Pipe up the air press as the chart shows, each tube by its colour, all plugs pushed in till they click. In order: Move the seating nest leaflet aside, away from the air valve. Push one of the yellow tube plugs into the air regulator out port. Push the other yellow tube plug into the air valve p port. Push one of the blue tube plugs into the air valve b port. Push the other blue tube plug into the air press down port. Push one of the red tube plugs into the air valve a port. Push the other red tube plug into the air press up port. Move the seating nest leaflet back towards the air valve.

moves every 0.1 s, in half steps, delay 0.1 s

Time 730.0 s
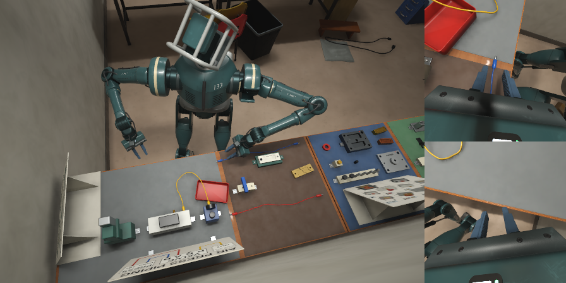C563 R420796372531586460421500438032e376745463 L534792373441579484474500597033e630718408

L468562490502500492500
L468560492502500492494
L474546494
L482530494
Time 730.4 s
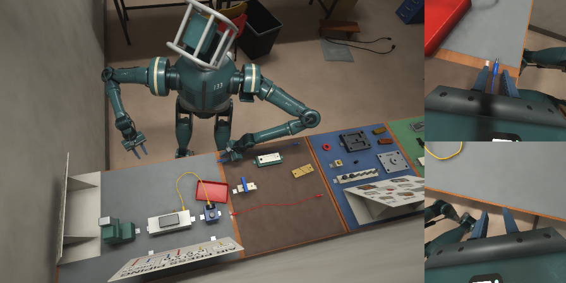C563 R420796372531587460421500438032e376745463 L527805371446583486474500597027e623724394

L492514496
hold
hold
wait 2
L500502500500500500474
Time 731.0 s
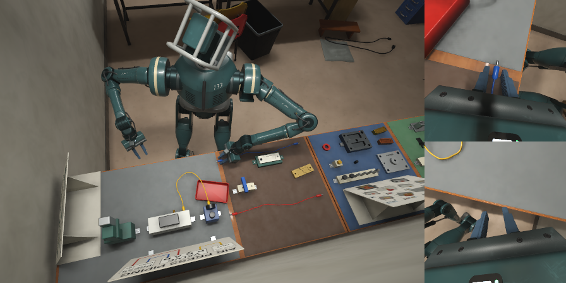C563 R420796372531587460421500438032e376745463 L525807371446583485474500597026e621728391

hold
hold
hold
hold
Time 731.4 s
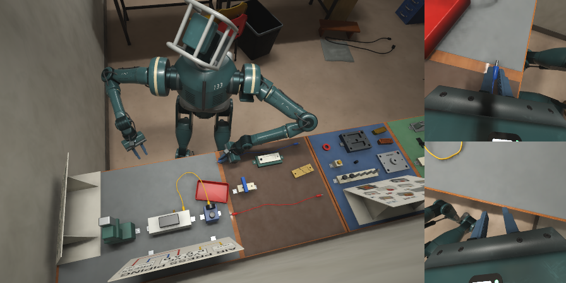C563 R420796372531587460421500438032e376745463 L525807370446583485474501597011e621728392

hold
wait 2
L500476502
L498446500500500502500e512468508
L494418494498498508500e514456514
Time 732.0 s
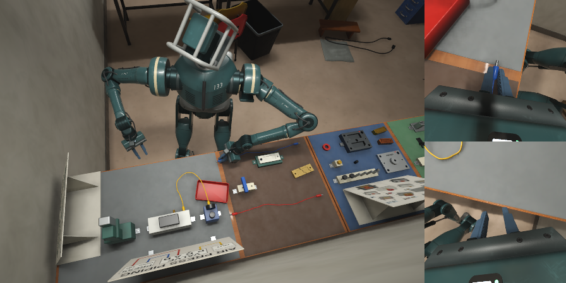C563 R420796371531587460421500438032e376745463 L525804371445583485474500597011e622725392

L490402490498498512500e520452522
L488394486496500512500e516458524
L486392484496500514500e516460522
L484394482496500514500e512462522
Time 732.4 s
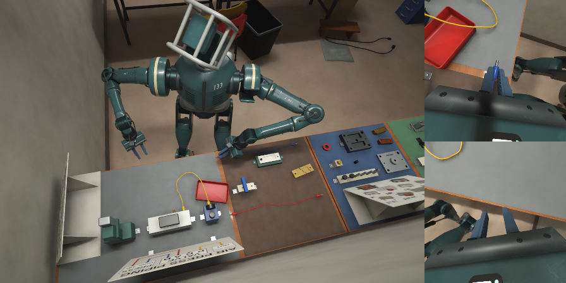C563 R420796371531586460421500438032e376745463 L523785369440578483473500596011e625717396

L484394480496498514500e508466518
L484394480496498514500
L484392480496498514500
L484394480496500514500
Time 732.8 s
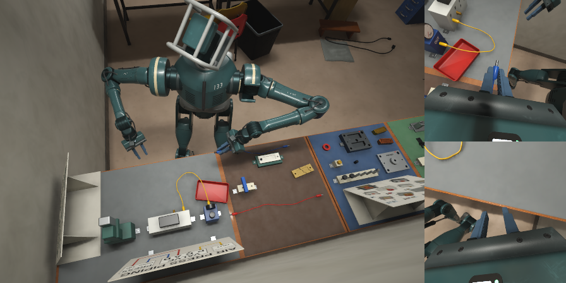C563 R420796371531586460421500438032e376745463 L520761364432571480472500596011e627710400

L482394478496500514500
L482394476496498514500e494472496
L480394476496498514500e492470492
L480396474496498512500e490468488
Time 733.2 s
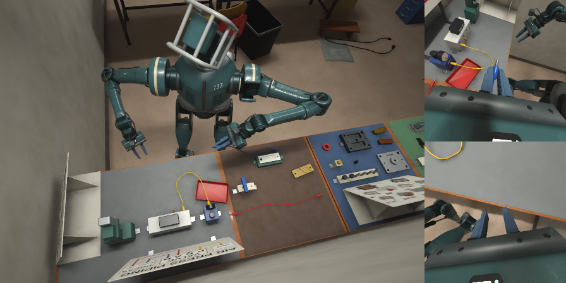C563 R420796372531587461421500438032e376745463 L516734359425562477471500596011e626702400

L480398472496498510500e488468484
L480396472496498508500e480464478
L480398470498498506500e476460476
L480398468
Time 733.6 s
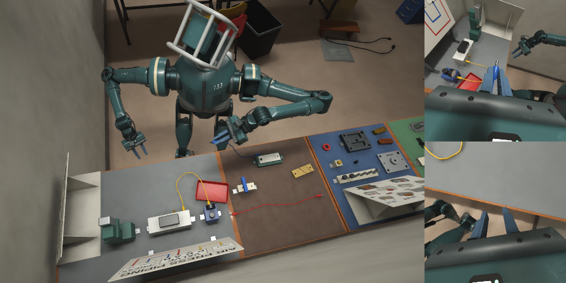C563 R420796372531587460421500438032e376745463 L512714354421556475470500595011e623697397

L478398468498498504500
L476400466498498506500
L476402464498498506500
L474402462498498504500e454452474
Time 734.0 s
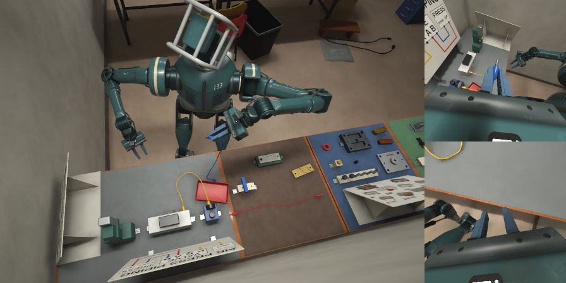C563 R420796372531587460421500438032e376745463 L507692347420554474469500595011e616688391

L472404460498496504500
L476418462498482504500
L482436462498468504500
L488452464496456504500
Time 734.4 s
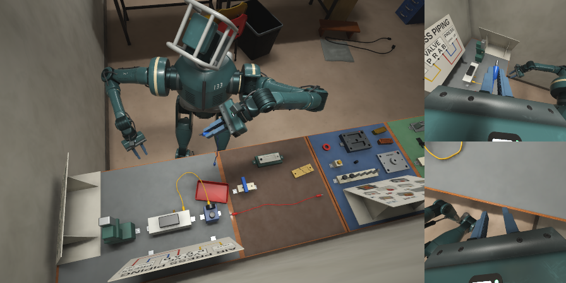C563 R420796371531587461421500438032e376745463 L501672339420551469463500593011e606677386

L490466464496448504500
L488476456496444502500
L484482450498448502500e444436524
L480494450498466504500
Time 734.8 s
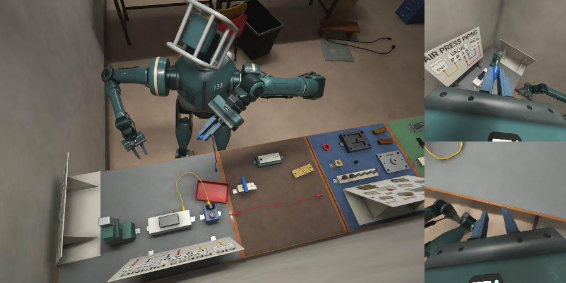C563 R420796372531587460421500438032e376745463 L498663331436549441433500574011e598664391

L480506456498484502500
L490510472
hold
L500500502
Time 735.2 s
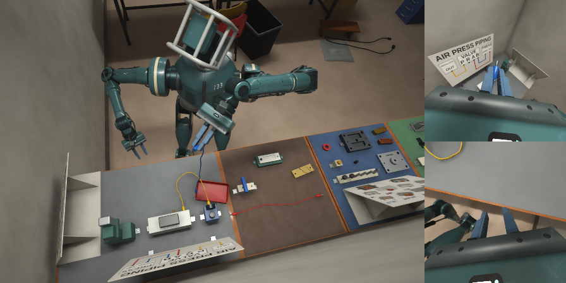C563 R420796371531587461421500438032e376745463 L494664322446547431421500562011e590659391

hold
hold
hold
hold
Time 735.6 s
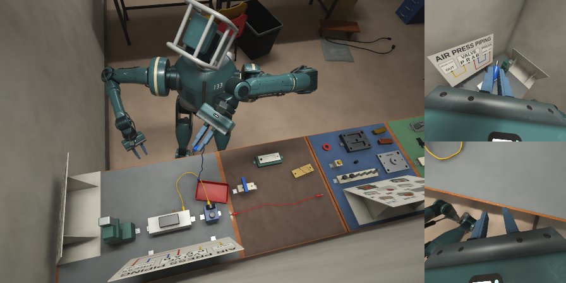C563 R420796372531587460421500438032e376745463 L494664322446547431421500562011e590659391

hold
hold
hold
hold
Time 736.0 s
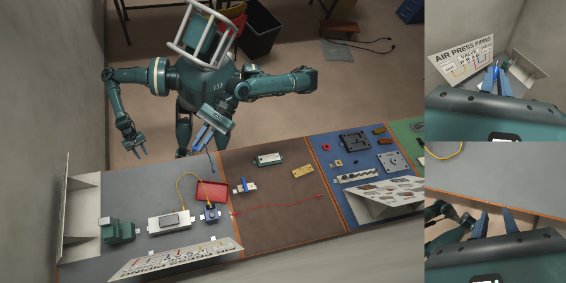C563 R420796372531587460421500438032e376745463 L494664322445547431421500562011e590659391

hold
hold
B500499499
B502496497
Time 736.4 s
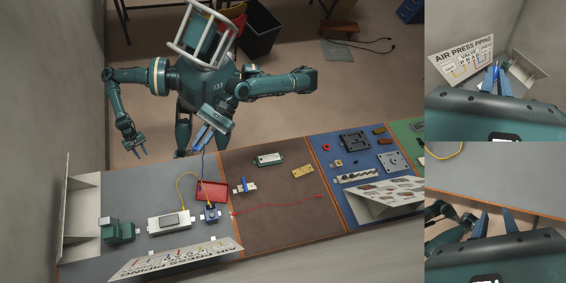C563 R420796372531587460421500438032e376745463 L494664322445547431421500562011e590659391

B505491494
B507486489
B509481485
B511477482
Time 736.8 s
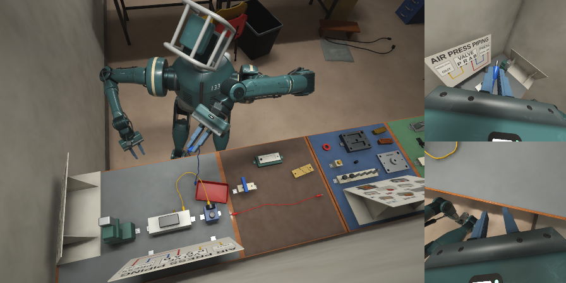C563 R415796371530587460420500440032e373745464 L489664320444547432423500563011e585659387

B513473480
B514470477
B516467474
B517465473
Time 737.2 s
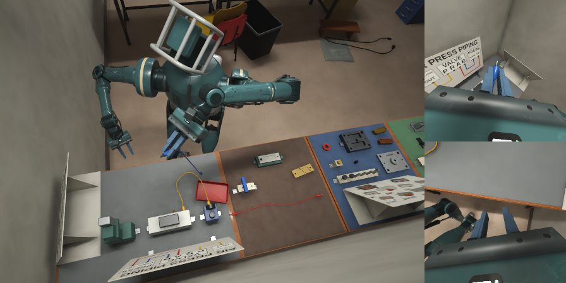C563 R399796372528587458417500445032e362745467 L469664317440547435427500568011e570659377

B517463472
B517463472
B517463472
B517464472
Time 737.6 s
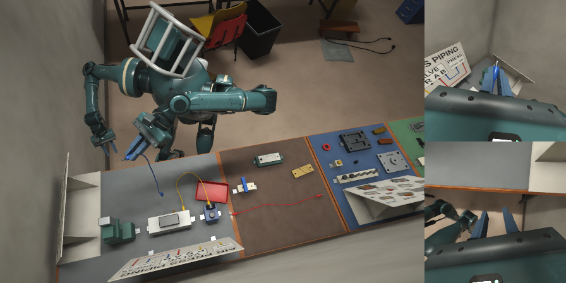C563 R376796374524586456412500452032e348745472 L441664313435547441433500574011e547659365

B516466473
B515468475
B514471478
B512475481
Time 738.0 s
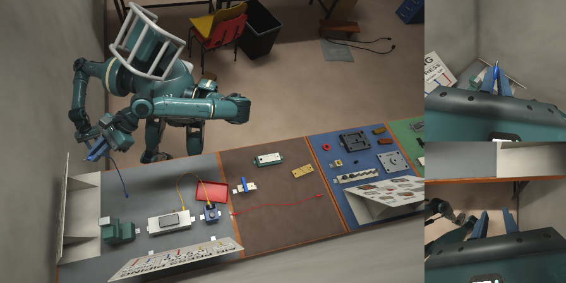C563 R353796379520586454408500460032e332745479 L412664312430547447440500580011e520659354

B510479484
B508484487
B506488491
B503493495
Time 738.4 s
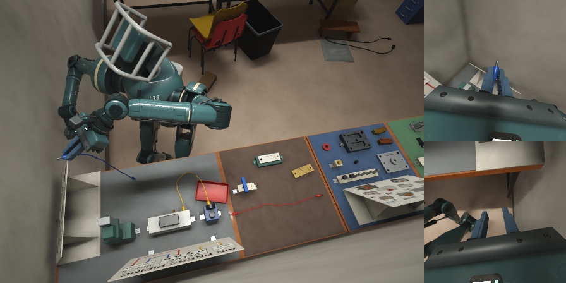C563 R342796382518586453407500464032e327745482 L398664313428547450443500582011e510659350

hold
hold
hold
hold
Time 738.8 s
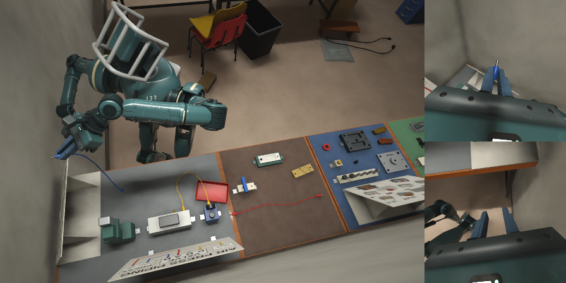C563 R340796383517586453406500465032e325745483 L396664313427547450444500583011e507659350

hold
hold
L500500500
hold
